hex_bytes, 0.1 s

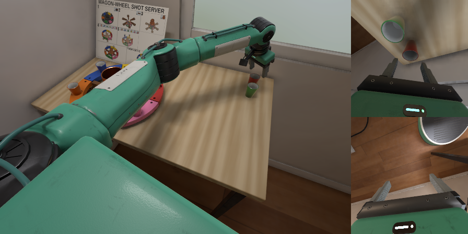R 547 350 -81, 0 100 0, -85 0 52, 110. L 374 430 628, 39 90 20, -47 1 88, 64. Base. Head 32 50. Camera 1318, 0 77 64, 100 0 0

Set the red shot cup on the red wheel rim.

8018057FD80080080000080080080080080080069F800800800800800
